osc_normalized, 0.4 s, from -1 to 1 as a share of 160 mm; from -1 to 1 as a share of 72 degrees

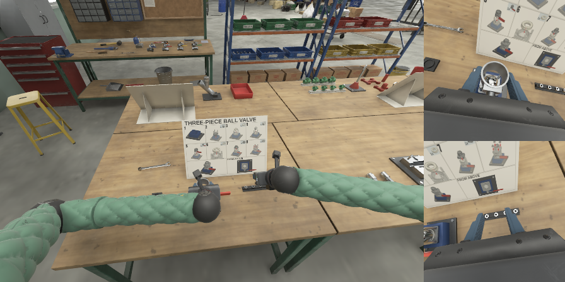R 608 -213 138, 63 10 -77, 14 -99 -1, 46. L 566 34 130, 77 9 -63, 11 -99 0, 53. Base. Head 0 42. Camera 145 -3 764, 74 0 -67, 0 -100 0

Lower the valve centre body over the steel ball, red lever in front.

[0.000, 0.000, 0.000, 0.000, 0.000, 0.000, 0.16, -0.004, 0.002, -0.134, -0.005, -0.005, 0.012, 0.21, 0.000, 0.000, 0.000, 0.000, 0.000]
